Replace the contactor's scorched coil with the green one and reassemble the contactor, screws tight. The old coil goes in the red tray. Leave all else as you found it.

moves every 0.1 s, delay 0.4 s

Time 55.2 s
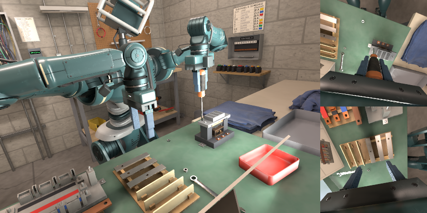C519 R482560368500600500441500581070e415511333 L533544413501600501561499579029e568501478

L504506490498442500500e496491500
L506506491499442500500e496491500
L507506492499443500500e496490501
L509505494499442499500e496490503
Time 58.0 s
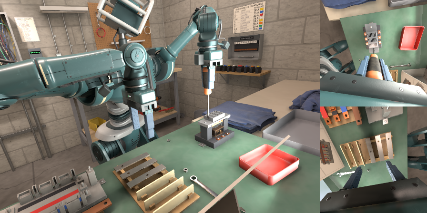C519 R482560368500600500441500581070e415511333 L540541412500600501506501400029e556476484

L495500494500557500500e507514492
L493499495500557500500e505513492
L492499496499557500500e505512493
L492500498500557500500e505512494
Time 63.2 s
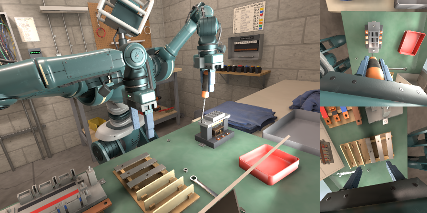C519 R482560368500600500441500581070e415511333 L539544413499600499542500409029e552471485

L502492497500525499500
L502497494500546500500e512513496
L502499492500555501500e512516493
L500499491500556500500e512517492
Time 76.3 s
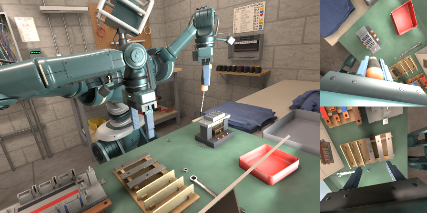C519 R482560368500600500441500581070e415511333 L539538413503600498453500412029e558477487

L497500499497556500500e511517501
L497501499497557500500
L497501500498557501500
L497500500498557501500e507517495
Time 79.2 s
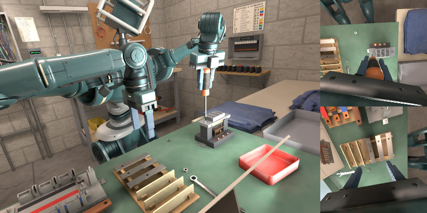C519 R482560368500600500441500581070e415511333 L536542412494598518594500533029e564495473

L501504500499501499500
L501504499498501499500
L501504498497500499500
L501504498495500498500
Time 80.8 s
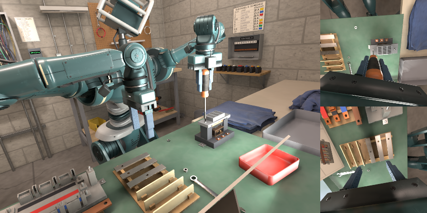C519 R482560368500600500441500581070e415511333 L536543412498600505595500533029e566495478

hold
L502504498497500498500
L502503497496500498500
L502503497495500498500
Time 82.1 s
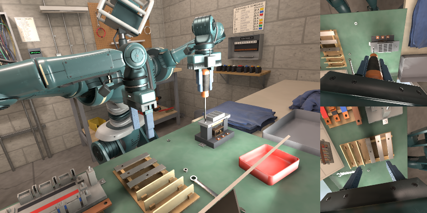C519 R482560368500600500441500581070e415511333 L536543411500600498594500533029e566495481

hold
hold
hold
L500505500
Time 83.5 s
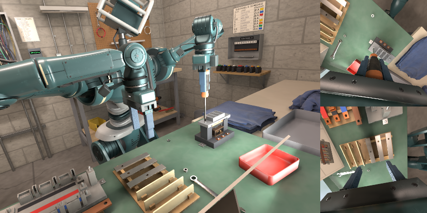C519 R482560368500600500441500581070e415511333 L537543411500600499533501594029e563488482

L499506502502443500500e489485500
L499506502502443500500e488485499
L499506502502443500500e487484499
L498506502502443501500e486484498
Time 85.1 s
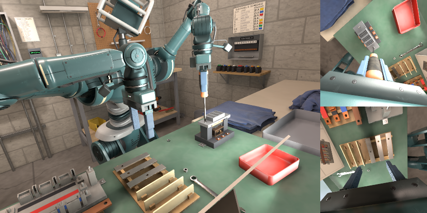C519 R482560368500600500441500581070e415511333 L536544411501600499501499400029e548468482

hold
L498499500
L498493500500504501500
L498492501500524501500
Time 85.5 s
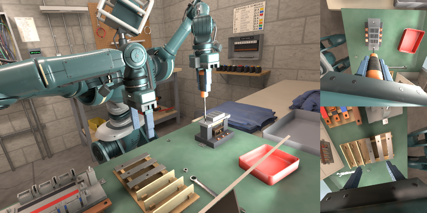C519 R482560368500600500441500581070e415511333 L536543411501600499541499409029e547468482

L499496502500545501500e515513502
L501499502500555500500e516515501
L501499501500557500500
L500500502500556500500e515517499
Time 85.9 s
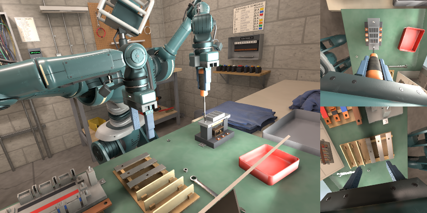C519 R482560368500600500441500581070e415511333 L535542411500600500533499406029e547468482

L501500502500556500500
L501500501500556499500e511515498
L501499501500556500500
L501499501500557500500e510515498
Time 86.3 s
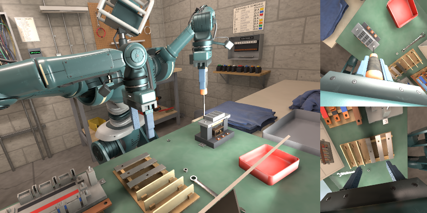C519 R482560368500600500441500581070e415511333 L535541411499600500453499412029e555474483

L502500501500557500500
L501500500500557500500e507514497
L501499500500557500500
L501499500500557500500
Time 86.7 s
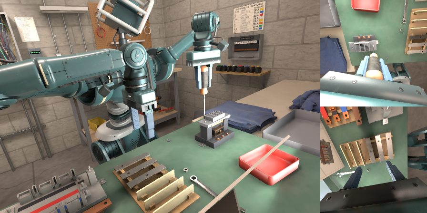C519 R482560368500600500441500581070e415511333 L536541412500600500401500490029e561483483

L501500499500556500500e506512496
L501500499499556500500
L500499499499557500500e504511497
L500499499500557500500
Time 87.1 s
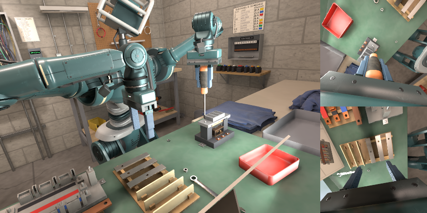C519 R482560368500600500441500581070e415511333 L536540412500600501429499570029e565490482

L500499498500557499500
L499500499500557500500e503511495
L499500499500557500500
L499499499500557500500e502510496
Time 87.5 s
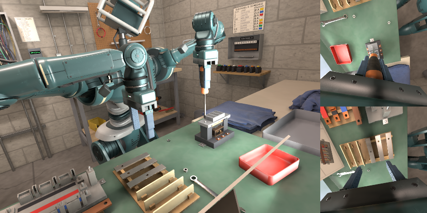C519 R482560368500600500441500581070e415511333 L537540412500600500507500600029e567496480

L499499500500553500500
L499500500500533500500
hold
hold
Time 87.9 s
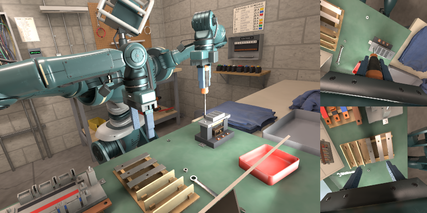C519 R482560368500600500441500581070e415511333 L536540411501600500581499558029e568501478

hold
L500506498500500501500
L501511496
L501512497
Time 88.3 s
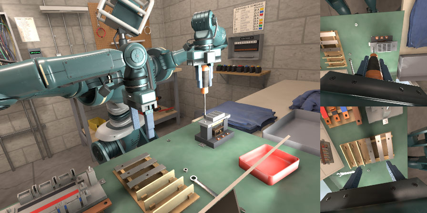C519 R482560368500600500441500581070e415511333 L536540411501600500595499533029e568503477

L501509499500495500500
L501506500500475500500e500496503
L502506501500454500500e500492506
L502506501500445500500e499491506
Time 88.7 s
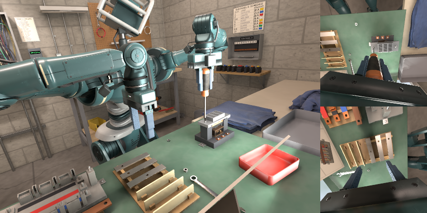C519 R482560368500600500441500581070e415511333 L536543410500600500595500533029e569505476

L502506501500443500500e499491506
L502506501500442500500e498491504
L501506501501442500500e498491504
L501506502501442500500e497490504
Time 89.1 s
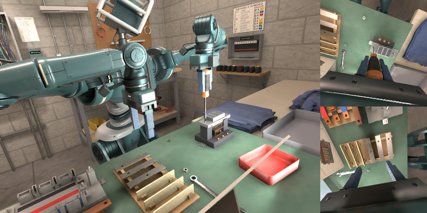C519 R482560368500600500441500581070e415511333 L537543410500600499570501572029e568502478

L501506502501443500500e497489504
L501506502501442500500e497489504
L500506502501442499500e496489503
L500506502501442499500e494488502
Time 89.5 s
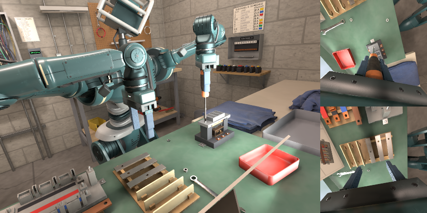C519 R482560368500600500441500581070e415511333 L537543411500600499479501598029e567496480

L500505502501443500500e494487502
L499505502502443500500e493486501
L499505501502442500500e492486500
L499505501502442500500e491486500
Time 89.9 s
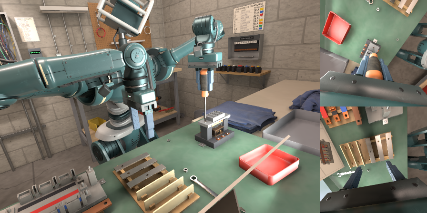C519 R482560368500600500441500581070e415511333 L536543411500600499417501556029e566492481

L499505501502443500500e491486500
L499505501502442501500e490485499
L499505500501442501500e489485499
L498505500501443501500e488485498
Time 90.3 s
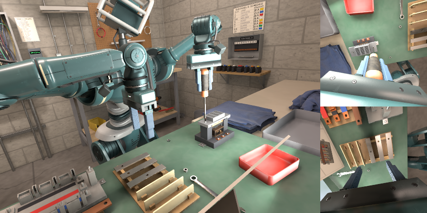C519 R482560368500600500441500581070e415511333 L536543411501600499407500463029e561484483

L498505500501442501500e487485498
L499505499501442501500e486485497
L499505499501447502500e486487497
L499505500501466501500
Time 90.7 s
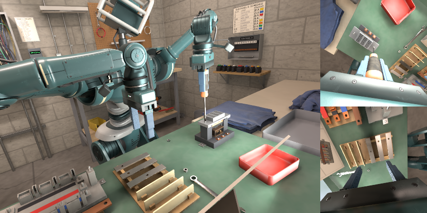C519 R482560368500600500441500581070e415511333 L536543411501600499469500405029e556477483

hold
hold
hold
L499498501
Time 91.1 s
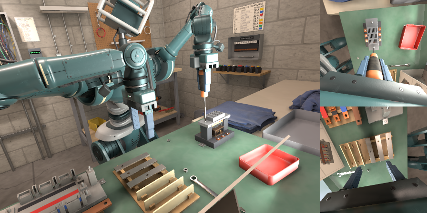C519 R482560368500600500441500581070e415511333 L536543411501600500539500408029e550471482

L499493501500503502500
L499492502500524501500
L500496502500546500500e513512501
L501499502500555500500e514515500
L501500501500556500500
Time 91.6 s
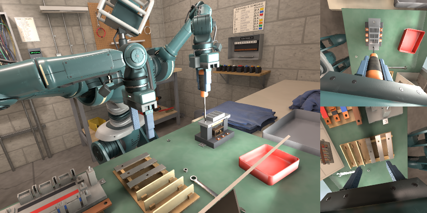C519 R482560368500600500441500581070e415511333 L535542411500600500539500408029e550471482

L501499502500557500500e513516499
L501499502500557500500
L501500502500556499500
L502500501500557499500e509514499
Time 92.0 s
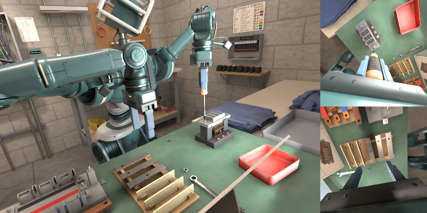C519 R482560368500600500441500581070e415511333 L535541411500600500463500407029e557477483

L502499500500557500500
L501499500500556500500e507514498
L501500500500556500500
L501500500500556500500e506513497
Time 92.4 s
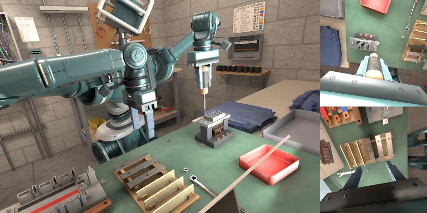C519 R482560368500600500441500581070e415510333 L536541412501600500405501469029e562484483

L501499499500557500500
L501499499500557500500
L501500499500557500500e504511496
L500500499500557500500
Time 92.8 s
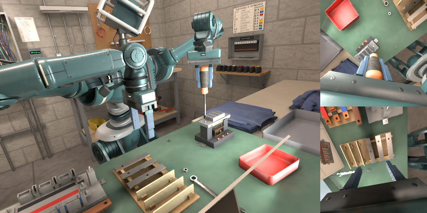C519 R482560368500600500441500581070e415511333 L536540412500600500409500542029e564489482

L499499499500557500500
L500499499499556500500e503511496
L500499499499556500500
L499499499500557500500
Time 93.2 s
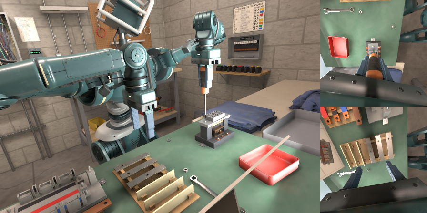C519 R482560368500600500441500581070e415511333 L537540412500600500475500597029e567495481

L498500499500557500500e500506495
L498500499499553500500e498495500
L499499500500533500500
L500499500500511500500
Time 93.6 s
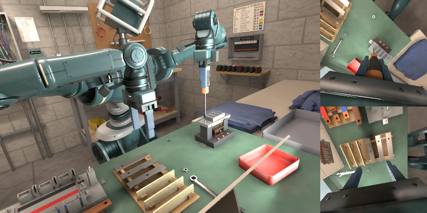C519 R482560368500600500441500581070e415510333 L537540411500600500558501582029e568500479

hold
hold
L500506499
L500513497500500499500
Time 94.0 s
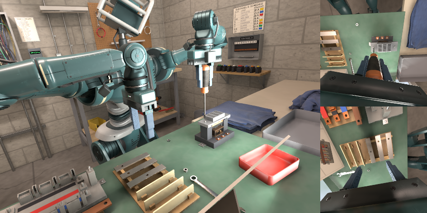C519 R482560368500600500441500581070e415511333 L536540411499600500594501533029e568501477

L500513498
L500509500500496500500
L501506500500476500500e500496503
L502506500500455501500e499492504
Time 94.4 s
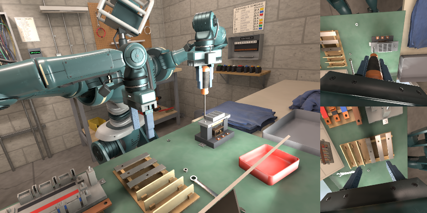C519 R482560368500600500441500581070e415511333 L536542410500600500594500533029e568502477

L502506501500445501500e499492505
L502506501501443500500e498492504
L501506501501442500500e498492504
L501506502501442500500e497490504
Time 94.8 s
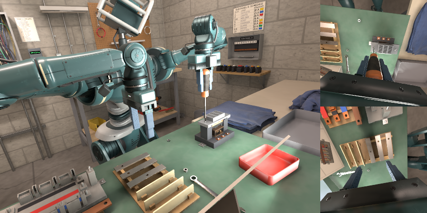C519 R482560368500600500441500581070e415510333 L536543410500600500583500556029e568502477

L501506502501442500500e497489505
L501506502501443500500e497489504
L500506502501442500500e496489504
L500506503501442500500e495488503
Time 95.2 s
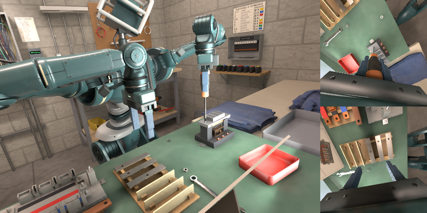C519 R482560368500600500441500581070e415511333 L537543411500600499501501600029e567496480

L500506502501442500500e494487503
L499506502502442501500e493487502
L499506502502442501500e492487501
L498506502502443501500e492486500
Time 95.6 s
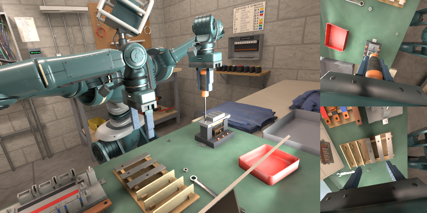C519 R482560368500600500441500581070e415511333 L537543411500600499432501573029e565491481

L498506501502443501500e491486500
L498505501502442501500e490486499
L498505500501442501500e489486499
L498505500501443501500e488485499
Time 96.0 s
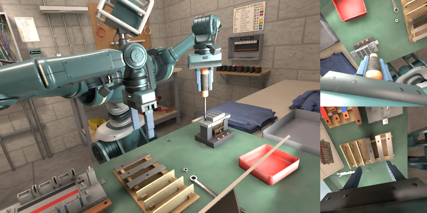C519 R482560368500600500441500581070e415511333 L536543412500600499401500483029e561483483

L498505499501443501500e487485498
L498505499501442502500e486485498
L499505499500442502500e484485498
L499505499500447501500e484486497
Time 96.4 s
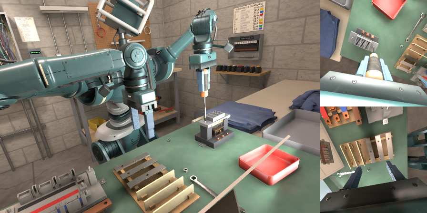C519 R482560368500600500441500581070e415511333 L536543411501600499449500414029e556476483

L499505499500467501500
L499505500500488501500
hold
hold
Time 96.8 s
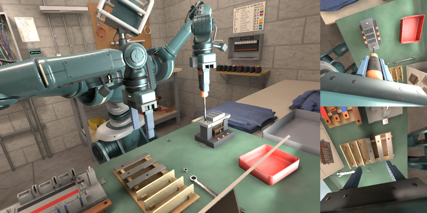C519 R482560368500600500441500581070e415511333 L536543411501600500523499403029e550470482

L499498500
L499493500500504502500
L499492501500524501500
L500496502500545500500e514512502
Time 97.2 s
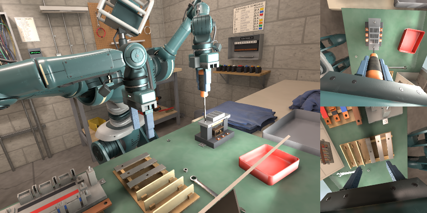C519 R482560368500600500441500581070e415511333 L535543411501600500541499409029e547468482

L501499502500555500500e515515501
L501499502500556500500
L500499502500556500500e515517499
L501500502500557500500
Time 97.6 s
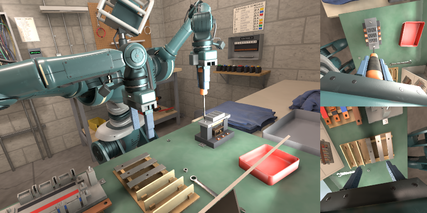C519 R482560368500600500441500581070e415511333 L535541411500600500516500401029e549469483

L501500501500557500500e512516498
L502500501500556500500
L501499501500557499500e509514498
L501500500500557499500
